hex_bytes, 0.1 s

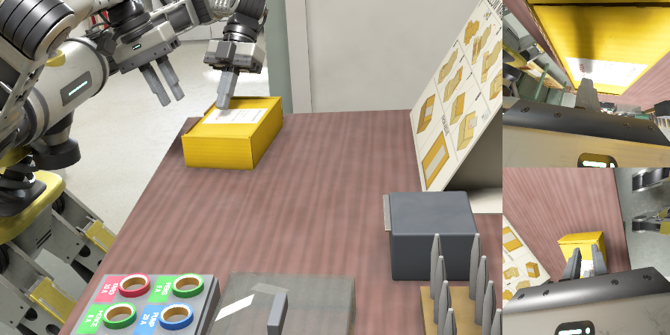R -184 408 1203, 35 93 -10, -89 37 26, 20. L -101 467 1305, -32 79 -52, 85 0 -52, 0. Base. Camera 1377, -4 42 90, 100 9 0

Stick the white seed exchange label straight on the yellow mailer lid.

800800800800800800D168217F2827800800800FFF800800800
